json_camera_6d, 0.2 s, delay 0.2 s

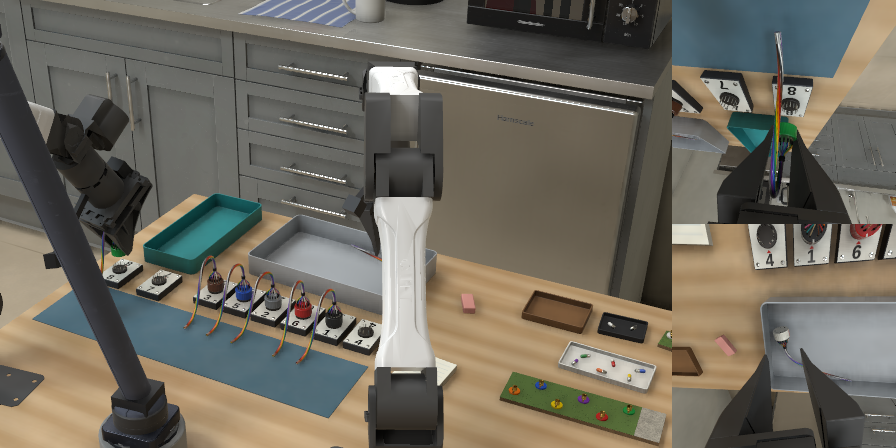R 80 37 1402, 10 88 46, -94 -6 33, 38. L -333 35 1460, 31 51 80, -81 -29 50, 24. Camera 778, 1 -88 -47
{"right": {"position": [0.080, 0.037, 1.402], "rotation": [-0.317, 0.470, -0.824, -0.943, -0.061, 0.328], "gripper": 0.038}, "left": {"position": [-0.333, 0.035, 1.460], "rotation": [-0.491, 0.809, -0.323, -0.814, -0.294, 0.502], "gripper": 0.024}}

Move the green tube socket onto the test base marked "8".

{"right": {"position": [0.080, 0.037, 1.402], "rotation": [-0.317, 0.470, -0.824, -0.943, -0.061, 0.328], "gripper": 0.038}, "left": {"position": [-0.338, 0.047, 1.467], "rotation": [-0.492, 0.808, -0.325, -0.814, -0.293, 0.502], "gripper": 0.014}}
